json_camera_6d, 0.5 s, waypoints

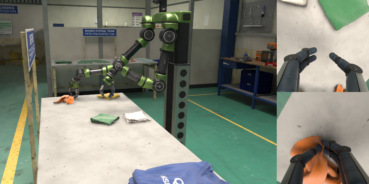R -588 45 2411, -5 97 24, 93 14 -34, 0, tips 0 -10 145, 12 6 147, -12 6 147. L -240 30 2006, -10 97 21, -87 1 -49, 32, tips 0 25 146, 12 -24 147, -12 -24 147. Base. Camera 1441, 1 -97 -23
{"right": {"position": [-0.588, 0.045, 2.411], "rotation": [0.365, -0.209, 0.907, 0.930, 0.136, -0.343], "gripper": 0.000, "thumb": [0.000, -0.010, 0.145], "index": [0.012, 0.006, 0.147], "middle": [-0.012, 0.006, 0.147]}, "left": {"position": [-0.240, 0.030, 2.006], "rotation": [0.479, 0.229, -0.848, -0.872, 0.013, -0.489], "gripper": 0.032, "thumb": [0.000, 0.025, 0.146], "index": [0.012, -0.024, 0.147], "middle": [-0.012, -0.024, 0.147]}, "base": [0.000, 0.000, 0.000]}

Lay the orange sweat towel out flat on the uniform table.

{"right": {"position": [-0.423, 0.055, 2.337], "rotation": [0.110, -0.220, 0.969, 0.990, 0.110, -0.088], "gripper": 0.000, "thumb": [0.000, 0.016, 0.130], "index": [0.012, -0.016, 0.135], "middle": [-0.012, -0.017, 0.135]}, "left": {"position": [-0.239, 0.030, 2.006], "rotation": [0.479, 0.228, -0.848, -0.872, 0.012, -0.489], "gripper": 0.032, "thumb": [0.000, 0.026, 0.146], "index": [0.012, -0.024, 0.146], "middle": [-0.012, -0.024, 0.147]}, "base": [0.000, 0.000, 0.000]}
